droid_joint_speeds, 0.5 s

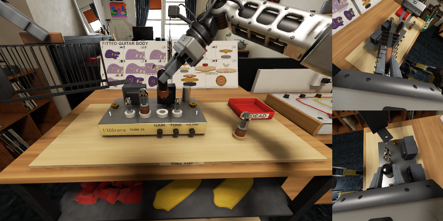R joints 110 16 -86 60 -47 79 -52, 518 34 201, -5 67 -74, 99 14 6, 27. L joints 150 61 -116 81 -39 85 -34, 442 284 308, 35 -61 -71, -87 -50 0, 14. Torso joints 232. Base. Head 3 30. Camera 131 5 310, 86 5 -50, 5 -100 0

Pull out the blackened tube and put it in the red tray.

[0.23, -0.07, -0.12, -0.35, -0.13, 0.43, -0.69, 1.00, 0.00, 0.00, 0.00, 0.00, 0.00, 0.00, 0.00, 1.00, 0.000, 0.000, 0.000, 0.000, 0.00, 0.00]
